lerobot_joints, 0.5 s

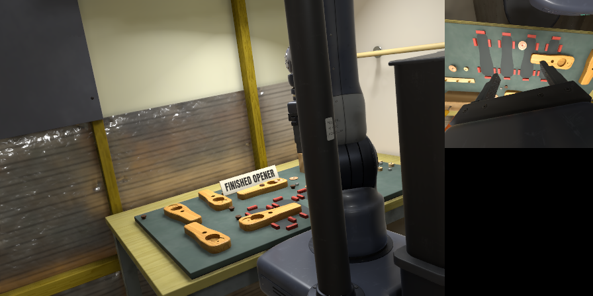R joints 28 2 111 0 67 -48, 309 -132 195, 0 0 -100, -34 94 1, 88. Torso joints 519. Base. Camera -515 540 437, 88 -44 -20, -47 -87 -15
{"j1.pos": 28.0, "j2.pos": 2.5, "j3.pos": 110.8, "j4.pos": 0.1, "j5.pos": 67.0, "j6.pos": -47.9, "grip.pos": 80, "t1.pos": 519.0, "forward.pos": 0.0, "left.pos": 0.0, "turn_left.pos": 0.0}

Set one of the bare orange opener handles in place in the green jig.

{"j1.pos": 25.5, "j2.pos": 3.6, "j3.pos": 111.9, "j4.pos": 0.7, "j5.pos": 64.5, "j6.pos": -47.6, "grip.pos": 80, "t1.pos": 519.1, "forward.pos": -0.1, "left.pos": 0.1, "turn_left.pos": 0.0}
